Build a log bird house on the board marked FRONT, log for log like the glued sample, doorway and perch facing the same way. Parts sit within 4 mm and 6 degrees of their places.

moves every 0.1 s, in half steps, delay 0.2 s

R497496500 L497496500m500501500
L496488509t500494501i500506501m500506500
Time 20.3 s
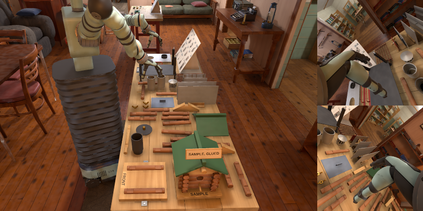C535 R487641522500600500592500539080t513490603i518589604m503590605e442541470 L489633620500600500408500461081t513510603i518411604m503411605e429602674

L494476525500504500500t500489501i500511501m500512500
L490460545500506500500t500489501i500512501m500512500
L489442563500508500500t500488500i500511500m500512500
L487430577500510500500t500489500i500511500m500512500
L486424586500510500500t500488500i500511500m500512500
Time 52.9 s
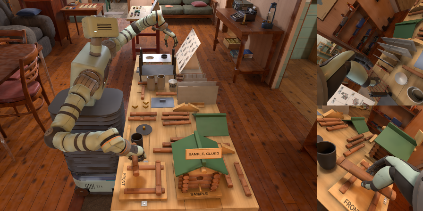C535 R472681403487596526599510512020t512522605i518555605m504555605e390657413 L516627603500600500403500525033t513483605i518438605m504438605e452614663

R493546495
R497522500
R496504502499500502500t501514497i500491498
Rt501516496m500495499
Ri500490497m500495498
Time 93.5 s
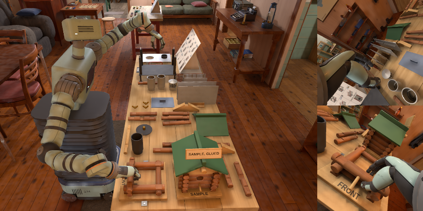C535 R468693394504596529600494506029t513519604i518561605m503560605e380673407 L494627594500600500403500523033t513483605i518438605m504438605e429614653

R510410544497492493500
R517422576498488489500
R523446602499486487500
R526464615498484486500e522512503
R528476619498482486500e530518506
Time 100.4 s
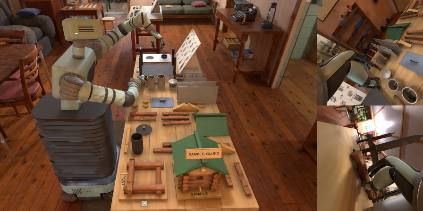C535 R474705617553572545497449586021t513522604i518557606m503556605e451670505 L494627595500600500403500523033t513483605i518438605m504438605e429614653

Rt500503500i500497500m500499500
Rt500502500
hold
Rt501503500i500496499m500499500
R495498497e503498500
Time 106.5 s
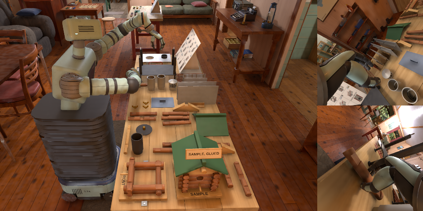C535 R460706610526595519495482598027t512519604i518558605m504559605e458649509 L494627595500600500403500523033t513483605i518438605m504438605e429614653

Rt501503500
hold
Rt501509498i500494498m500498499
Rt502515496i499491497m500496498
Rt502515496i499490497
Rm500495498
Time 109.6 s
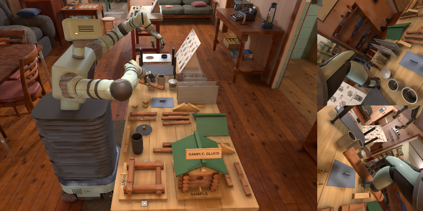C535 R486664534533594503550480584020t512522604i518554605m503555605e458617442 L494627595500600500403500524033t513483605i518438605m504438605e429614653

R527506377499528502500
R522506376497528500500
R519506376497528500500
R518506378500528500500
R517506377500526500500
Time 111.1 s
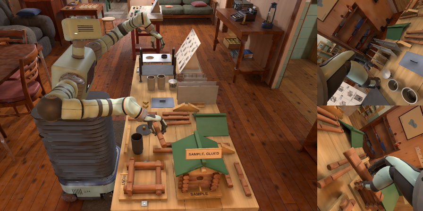C535 R498670433525595480595481526020t512522604i518554605m503555605e403612404 L494627594500600500403500523033t513483605i518438605m504438605e429614653

R501528388500526500500
R500548404500522500500
R500570434497514500500
R501578464497508500500
R499566487
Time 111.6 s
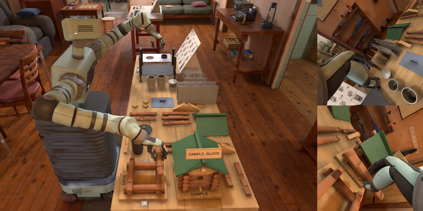C535 R499679403520595475598481504020t511522604i518554605m503555605e399612403 L494627594500600500403500523033t513483605i518438605m504438605e429614653

R497544500
R498518503t501511497i500493498m501497499
Rt501509498i500495499
Rt501510498
Ri499494498
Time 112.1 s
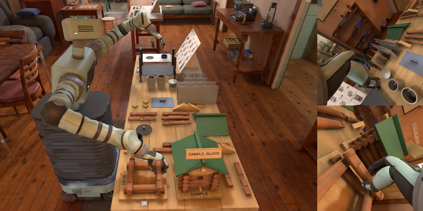C535 R499692399519595474598481502020t511522604i518554605m504555605e404616403 L494627594500600500403500523033t513483605i518438605m504438605e429614653

hold
hold
R499496504
hold
hold
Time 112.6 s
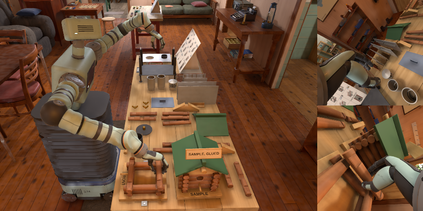C535 R499692399519595473598481502020t511522604i517554605m504555605e405616403 L494627594500600500403500523033t513483605i518438605m504438605e429614653

R498496503499502502500
R498496503499502504500
R499496502500502507500
R497496500500502507500
R497496500499502509500
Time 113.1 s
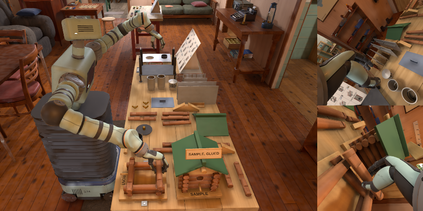C535 R499692400516595473599483502020t511522604i517554605m504555605e405616403 L494627594500600500403500523033t513483605i518438605m504438605e429614653

R499494502499500509500t502511497m499497499
R499494502499500509500
R499496502499502509500
R499496502499502509500
R498494503500502507500
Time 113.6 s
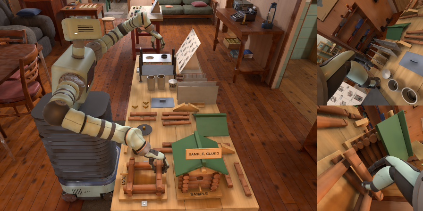C535 R499692400508596472600492501020t512522604i517554605m503555605e407617403 L494627594500600500403500523033t513483605i518438605m504438605e429614653

R496494502500502507500
R497496500499502509500
R499496502499502509500
R499496502497500508500
R499502502498500506500
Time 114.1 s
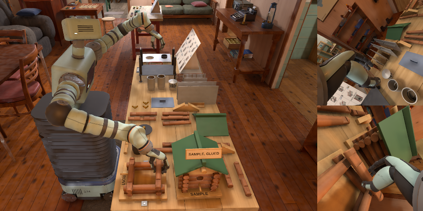C535 R498692400500596471600500499020t512522604i517555605m503555605e409617403 L494627594500600500403500523033t513483605i518438605m504438605e429614653

R499508502499502504500
R497512500
R497512500
R499510502
R499506502
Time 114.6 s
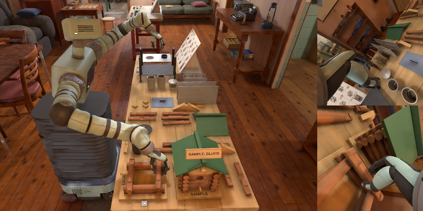C535 R498694400495595470600504498020t512522604i517555605m503555605e411618404 L494627594500600500403500523033t513483605i518438605m504438605e429614653

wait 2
Rt501508498i500495499
Rt500503500i500498500m500499500
R497496500t500499500i500501500m500501500
Rt500499500i500501500m500502500
R499488502t500498500i500502500m500502500
R499478502t500498500i500503500m500503500
R499468502t500496500i500504500m500504500
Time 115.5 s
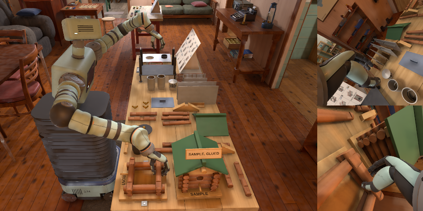C535 R498696400495595470600504498023t511520604i517556605m503557605e411619404 L494627594500600500403500523033t513483605i518438605m504438605e429614653

R498458503t501497500i500504500
R497440500i500503500m500503500
R497424500i500502500
R499420502t501500500
R499428502i500501500
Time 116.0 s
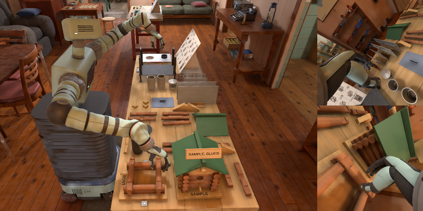C535 R498686400495595470600504498031t511517604i517560605m503561605e409616404 L494627594500600500403500523033t513483605i518438605m504438605e429614653

R497446500t501500500
R497462500
R499478502
R499490502
hold
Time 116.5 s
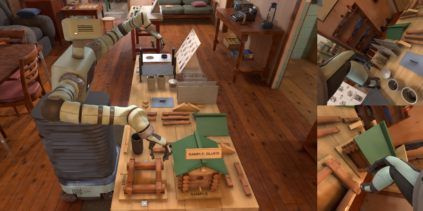C535 R498670400495595470600504498032t512517604i517562605m503562605e405613404 L494627594500600500403500523033t513483605i518438605m504438605e429614653

hold
B500497497
B500489489
B500477477
B499466465
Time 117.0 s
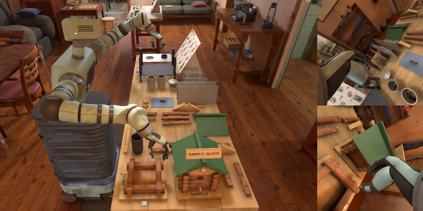C535 R496668397495595470600504496032t513517604i517562605m503562605e403613401 L495628592500600499403500525033t513483605i518438605m504438605e431614650

B498456454
B498447445
B498441439
B497438435
B497436433
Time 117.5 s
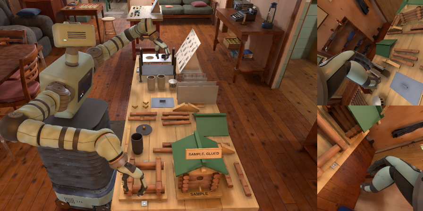C535 R473669355490595472598504481032t513517604i517562605m503562605e384613378 L502627547500600500408500540033t513483605i518438605m504438605e446614621

B497437435
B497440438
B498445443
B499453451
B499463462
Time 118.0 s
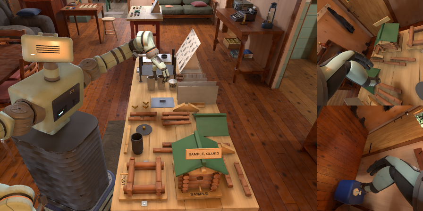C535 R423670300484596475590504458032t513517604i517562605m503562605e343612344 L498627479500600500421500561033t513483605i518438605m504438605e462614565

B499474474
B500487486
hold
hold
hold
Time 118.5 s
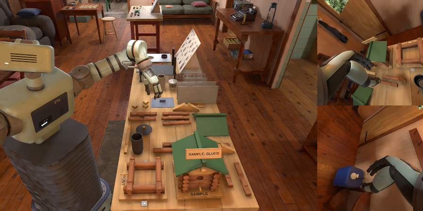C535 R397670280481596477585504448032t513517604i517562605m503562605e319612330 L491627450500600500428500569033t513483605i518438605m504438605e464614535

hold
hold
hold
hold
hold
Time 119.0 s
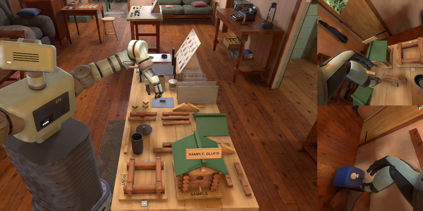C535 R398670280481595477585504448032t513517604i517562605m503562605e319613330 L491627450500600500428500569033t513483605i518438605m504438605e465614534

hold
hold
Le507510493
Le511524488
Le516532482
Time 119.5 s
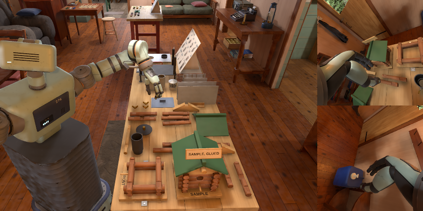C535 R398669281481595477585504448032t513517604i517562605m503562605e319613330 L492627451500600500428500569033t513483605i518438605m504438605e465614534

Le518540478
hold
hold
hold
hold
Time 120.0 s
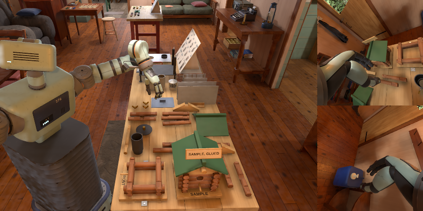C535 R398669281481595477585504448032t513517604i517562605m503562605e319612330 L492627451500600500428500569033t513483605i518438605m504438605e468620531

R509486519503494500500 L496512517498504499500e498522513
R520472541504486498500 L492530536498510499500e487532540
R532456565507480497500 L487552560496518499500
R540446582510474497500 L482566573494522498500
R542446586511472498500 L481568578494522498500
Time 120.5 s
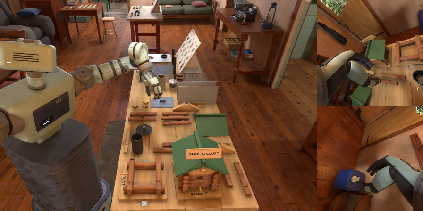C535 R401666286484596478589505454032t513517604i517562605m503562605e319612331 L491632455501600499431501573033t513483605i518438605m504438605e466624536

R542448579511472498500 L482564573496522499500
R541452573511474498500 L482564566496522499500e429514572
R540454575511474498500 L482564563497522498500e442548554
R540452575510474497500 L481564568497522498500e449592540
R544448583511472495500 L480572577496524499500e444620531
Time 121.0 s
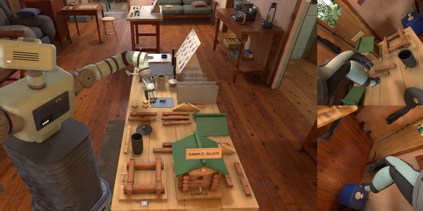C535 R413652308491598483598506479032t513517604i517562605m503562605e321610330 L486651474502600493448508585033t513483605i518438605m504438605e448631560

R547440593512470497500 L477578587496526499500e432620523
R549440596514468498500 L473584589497528498500
R552438596514466498500 L473582586497528498500
R548442588512468497500 L471582585496528499500
R542450579511472495500e563486501 L470584584496528499500
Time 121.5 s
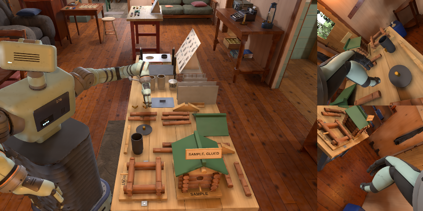C535 R427638332497600492600504508032t513517604i517562605m503562605e332610328 L480672496503599487470514595033t513483605i518438605m504438605e429661569

R532460562510480497500 L473578576497526498500
R520472544507486497500 L477570567497522498500e453536491
R509486521504492498500 L482556549497516500500e470528491
R501494506 L486542530499510502500
L492522514500506500500
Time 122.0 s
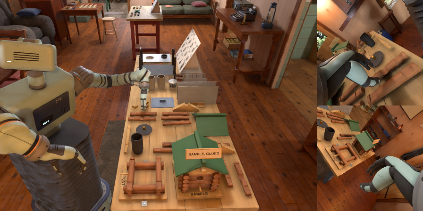C535 R436627350500600500596500528032t513517604i517562605m503562605e346607328 L474693516502598481492519598033t513483605i518438605m504438605e409676569

hold
L498498499
hold
hold
hold
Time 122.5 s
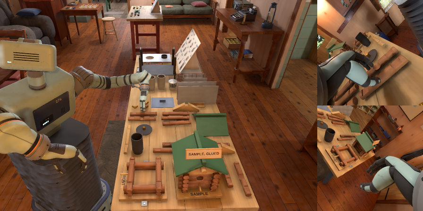C535 R437627350500600500596500529032t513517604i517562605m503562605e347607328 L473698519501598480496520598033t513483605i518438605m504438605e407679568

L497496500
R497498498 L496494499
hold
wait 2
L502508504500502500500
L504522505
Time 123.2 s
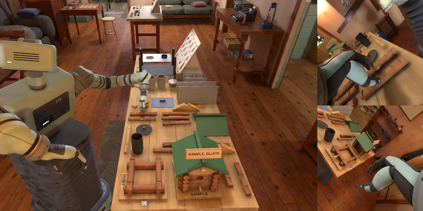C535 R436627350500600500596500528032t513517604i517562605m503562605e347607328 L472697519501598481496519598033t513483605i518438605m504438605e407678568

L503530502502502501500
L502530501
L499522502501500498500
L497512500
L497504500
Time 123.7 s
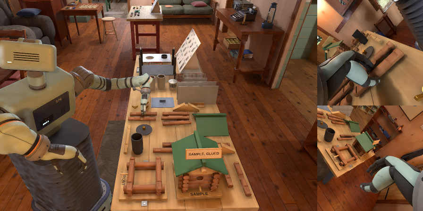C535 R437627350500600500596500528032t513517604i517562605m503562605e347607328 L474704520500598481497519598033t513483605i518438605m504438605e407681566

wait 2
L497498500t500496500i500502500m500502500
Lt500494500i500504500m500505500
L499498502
L500498500t500495500i500504500m500505500
Li500504500m500504500
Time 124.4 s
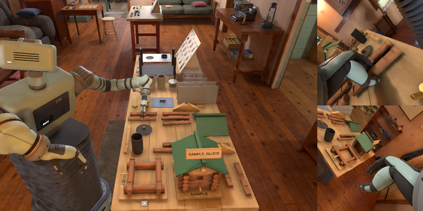C535 R436627350500600500596500528032t513517604i517562605m503562605e347607328 L473706520500598481497519598027t513480605i518440605m504440605e406682566

L498494499t500501500m500501500
L497478493t500497499i500501500
L500458480t501489497i500504499m500502499e517490504
L502446450t501483495i500507498m500504498
L505442420t501484495i500508497m500505498
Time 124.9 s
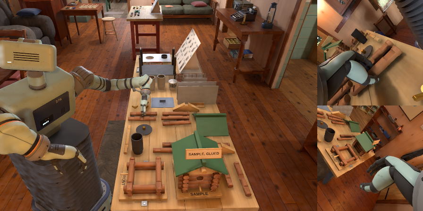C535 R437627350500600500596500528032t513517604i517562605m503562605e347607328 L473704519500598481497519598023t513479605i518443605m504443605e407681566

L506442401t501485495i499510497m500507498
L507442394e573488481
L507440394e581486472
L506442391t501485496m500506498e586480466
L507444390500500500500e592478457
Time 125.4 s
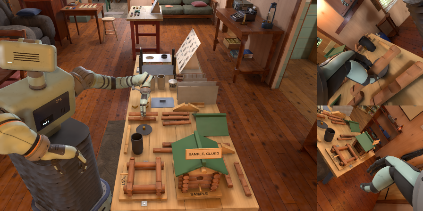C535 R437627350500600500596500528032t513517604i517562605m503562605e347607328 L475690498500598482497518598020t513476604i517443605m503443605e420677564

L506446389e594476447
L507454387e590480436
R497496500 L508458385e585484423
L508466383e578490411
L507474380e569494400
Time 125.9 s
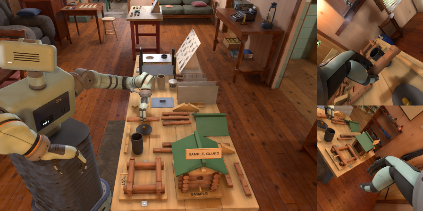C535 R436627350500600500596500528032t513517604i517562605m503562605e347607328 L478676467500599484498516599020t513476604i517443605m503443605e445670552

L507482380498498499500e558500391
L507490380e546504388
L505500379e534508384
L508506378e522510383
L507512380e511508385
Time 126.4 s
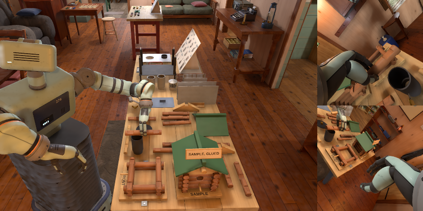C535 R436627350500600500596500528032t513517604i517562605m503562605e347607328 L480671435500599484497516599020t513476604i517443605m503443605e463668525

L506518381e501506385
L506522381500500497500e492502387
L506526384
L505534400
L503542421
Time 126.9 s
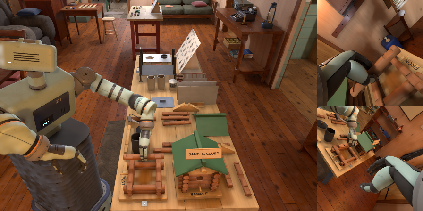C535 R436627350500600500596500528032t513517604i517562605m503562605e346607328 L483676402499599484497516599020t513476604i517443605m503444605e466668494

L500542451
L500538480
L500522497
L499506502t500485495
hold
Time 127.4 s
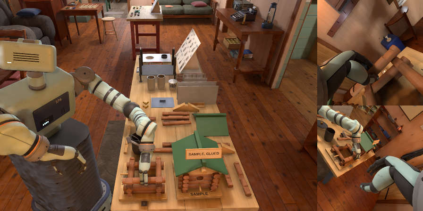C535 R436627349500600500596500528032t513517604i517562605m503562605e346607328 L484687383500599484497516599020t513476604i517443605m503444605e461670479

hold
hold
hold
L499496504
L498496506
hold
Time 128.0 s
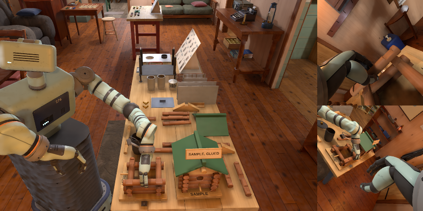C535 R436627349500600500596500528032t513517604i517562605m503562605e346607328 L484688383500599484497516599020t513476604i517444605m503443605e461670479

hold
hold
Le506490502
Le519472511
Le529458518
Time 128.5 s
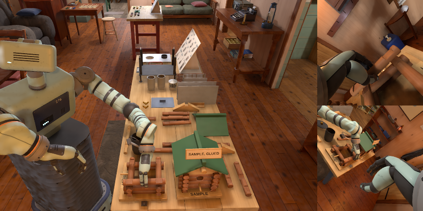C535 R436627349500600500596500528032t513517604i517562605m503562605e346607328 L484688384500599484497516599020t513476604i517444605m503443605e462670479

Le529450518
Le527448514
Le517462507
hold
hold
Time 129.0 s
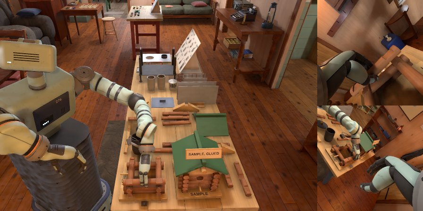C535 R436627349500600500596500528032t513517604i517562605m503562605e346607328 L484688384501599484497516599020t512476604i517444605m503443605e468659484

L498498503497500500500
L498502503494500498500
L497506505492502497500
L497510505491502499500
L497512505493500500500
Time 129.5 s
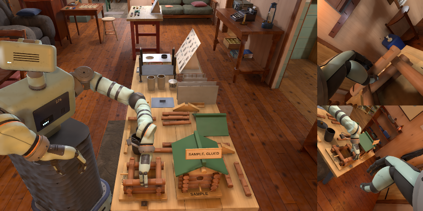C535 R436627349500600500596500528032t513517604i517562605m503562605e346607328 L484688384501598481497519598020t512476604i517444605m503443605e468659485

L498514503496500499500
L498510503
L498508503
hold
hold
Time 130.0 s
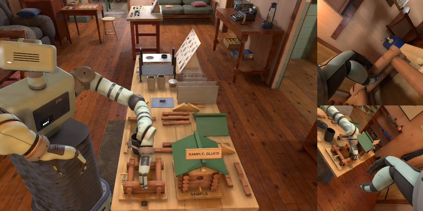C535 R436627349500600500596500528032t513517604i517562605m503562605e346607328 L483692384502597477498523597020t512476604i517444605m503443605e467663488

hold
L499500502t500489497i500507499m501505499
Lt500496499i500502499m500502499
L499498502t500501500i500499500m500499500
L499496502t500501500i500499500m500499500
